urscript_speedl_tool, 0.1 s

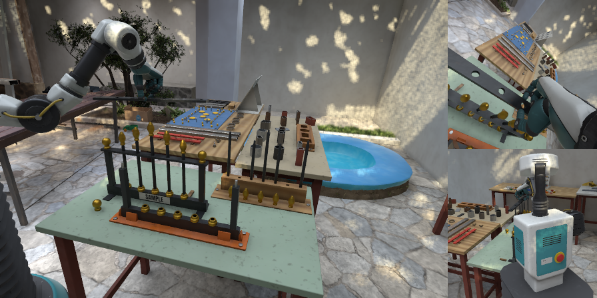R -249 187 873, 9 100 -2, 26 0 97, 13, tips 16 27 108, 17 65 109, 6 45 62, -10 43 56, -22 42 51. Base. Camera 585, 1 38 93, 100 -4 0

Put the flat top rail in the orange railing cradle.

speedl(in_tool([0.000, 0.000, 0.000, 0.00, 0.00, 0.00]), a=5)
rq_move(255)
set_thumb([0.000, 0.000, 0.000])
set_index([0.000, 0.000, 0.000])
set_middle([0.000, 0.000, 0.000])
set_ring([0.000, 0.000, 0.000])
set_little([0.000, 0.000, 0.000])
set_base([-0.092, -0.106, 0.07])
